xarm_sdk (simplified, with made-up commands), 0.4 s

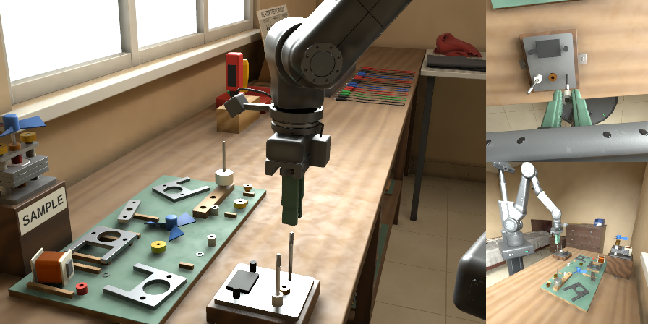R 360 255 144, 0 0 -100, 34 -94 0, 13. Base. Camera -18 809 466, 61 -72 -35, -76 -65 0
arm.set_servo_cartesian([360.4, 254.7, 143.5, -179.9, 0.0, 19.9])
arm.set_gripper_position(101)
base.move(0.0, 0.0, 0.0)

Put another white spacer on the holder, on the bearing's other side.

arm.set_servo_cartesian([361.0, 255.1, 138.6, -179.9, 0.0, 19.9])
arm.set_gripper_position(0)
base.move(0.1, 0.2, 0.0)
